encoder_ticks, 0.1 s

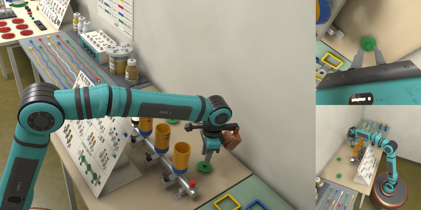R joints 66 17 86 0 77 8, 372 -696 69, 0 1 -100, 96 27 0, 32. Base. Camera -437 -614 901, 79 12 -61, 19 -98 5
2798,2239,3028,2049,2927,2143,32,0,0,2048

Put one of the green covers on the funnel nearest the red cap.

2798,2243,3041,2047,2906,2099,32,0,0,2048
